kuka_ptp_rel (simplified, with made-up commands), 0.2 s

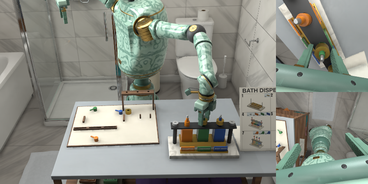R joints 133 27 -103 90 -96 118 -159, 443 -119 439, 0 0 -100, 0 -100 0, 110. L joints 73 123 -106 65 -85 78 -151, -3 772 156, 0 0 -100, -89 -45 0, 43. Torso joints 384. Base. Camera 668 1741 1032, -29 -80 -53, -93 36 -3

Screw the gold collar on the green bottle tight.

L: PTP_REL {A1 -1.13, A2 0.06, A3 0.00, A4 0.57, A5 1.26, A6 -1.12, A7 25.73}
L: GRIP(47.9)
